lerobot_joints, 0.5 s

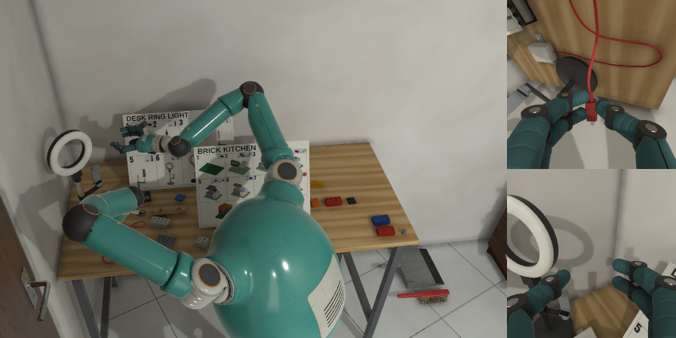R joints 130 70 -106 121 15 -60 -163, 653 -134 315, 97 15 -17, 16 -99 3, 49, tips 0 -34 146, 12 33 146, -12 32 146. L joints 142 52 -118 118 64 -52 49, 555 68 155, 61 -8 -79, -39 84 -39, 7, tips 0 13 145, 12 -11 146, -12 -12 147. Torso joints 419. Base. Camera -398 847 1416, 35 -66 -67, -87 -50 3
{"right_j1.pos": 130.5, "right_j2.pos": 70.3, "right_j3.pos": -106.0, "right_j4.pos": 120.8, "right_j5.pos": 14.7, "right_j6.pos": -60.4, "right_j7.pos": -163.1, "right_grip.pos": 39, "right_thumb_x.pos": 0.0, "right_thumb_y.pos": -33.8, "right_thumb_z.pos": 145.6, "right_index_x.pos": 11.5, "right_index_y.pos": 32.6, "right_index_z.pos": 146.4, "right_middle_x.pos": -11.5, "right_middle_y.pos": 32.4, "right_middle_z.pos": 146.3, "left_j1.pos": 141.7, "left_j2.pos": 52.3, "left_j3.pos": -118.1, "left_j4.pos": 118.1, "left_j5.pos": 64.1, "left_j6.pos": -52.4, "left_j7.pos": 49.3, "left_grip.pos": 5, "left_thumb_x.pos": 0.0, "left_thumb_y.pos": 12.5, "left_thumb_z.pos": 144.9, "left_index_x.pos": 11.5, "left_index_y.pos": -10.8, "left_index_z.pos": 146.4, "left_middle_x.pos": -11.5, "left_middle_y.pos": -11.8, "left_middle_z.pos": 147.0, "t1.pos": 419.1, "forward.pos": 0.0, "left.pos": 0.0, "turn_left.pos": 0.0}

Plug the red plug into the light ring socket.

{"right_j1.pos": 130.5, "right_j2.pos": 70.3, "right_j3.pos": -106.0, "right_j4.pos": 120.8, "right_j5.pos": 14.7, "right_j6.pos": -60.4, "right_j7.pos": -163.2, "right_grip.pos": 39, "right_thumb_x.pos": 0.0, "right_thumb_y.pos": -34.1, "right_thumb_z.pos": 145.6, "right_index_x.pos": 11.5, "right_index_y.pos": 32.8, "right_index_z.pos": 146.4, "right_middle_x.pos": -11.5, "right_middle_y.pos": 32.7, "right_middle_z.pos": 146.4, "left_j1.pos": 141.4, "left_j2.pos": 49.9, "left_j3.pos": -126.3, "left_j4.pos": 123.3, "left_j5.pos": 29.1, "left_j6.pos": -60.6, "left_j7.pos": 33.2, "left_grip.pos": 0, "left_thumb_x.pos": 0.0, "left_thumb_y.pos": 3.8, "left_thumb_z.pos": 141.4, "left_index_x.pos": 11.5, "left_index_y.pos": -4.8, "left_index_z.pos": 143.5, "left_middle_x.pos": -11.5, "left_middle_y.pos": -3.8, "left_middle_z.pos": 143.4, "t1.pos": 419.0, "forward.pos": 0.0, "left.pos": 0.0, "turn_left.pos": 0.0}
